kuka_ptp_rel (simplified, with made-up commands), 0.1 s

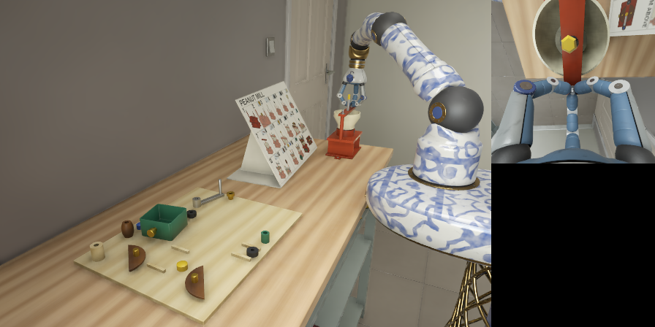R joints 42 53 -29 55 27 80 -38, 411 -480 172, 4 7 -100, 87 -49 0, 9, tips 0 -13 132, 10 5 133, -12 5 132. Torso joints 583. Base. Camera 79 968 475, 46 -81 -35, -87 -49 -2

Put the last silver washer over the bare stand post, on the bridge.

PTP_REL {A1 0.02, A2 0.01, A3 0.00, A4 0.05, A5 0.01, A6 -0.05, A7 -0.04}
GRIP(0.0)
SET_thumb({thumb_x 0.0, thumb_y -0.7, thumb_z 1.4})
SET_index({index_x 1.5, index_y 1.4, index_z 1.7})
SET_middle({middle_x -1.9, middle_y 0.1, middle_z 1.5})
